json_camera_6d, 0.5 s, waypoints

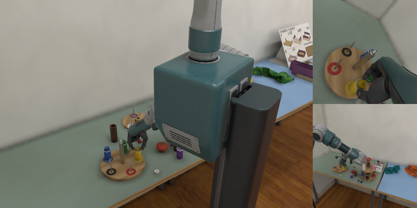R -84 191 1275, 1 87 49, -100 -1 4, 15, tips 16 26 124, 15 67 126, 7 45 63, -10 43 56, -22 41 52. Base. Camera 885, -1 -87 -50
{"arm": {"position": [-0.084, 0.191, 1.275], "rotation": [-0.036, 0.491, -0.870, -0.999, -0.008, 0.037], "gripper": 0.015, "thumb": [0.016, 0.026, 0.124], "index": [0.015, 0.067, 0.126], "middle": [0.007, 0.045, 0.063], "ring": [-0.010, 0.043, 0.056], "little": [-0.022, 0.041, 0.052]}, "base": [0.000, 0.000, 0.000]}

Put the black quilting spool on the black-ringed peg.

{"arm": {"position": [-0.080, 0.173, 1.271], "rotation": [-0.048, 0.493, -0.869, -0.999, -0.014, 0.048], "gripper": 0.017, "thumb": [0.016, 0.023, 0.124], "index": [0.015, 0.069, 0.126], "middle": [0.007, 0.044, 0.071], "ring": [-0.010, 0.041, 0.065], "little": [-0.021, 0.039, 0.059]}, "base": [0.000, 0.000, 0.000]}
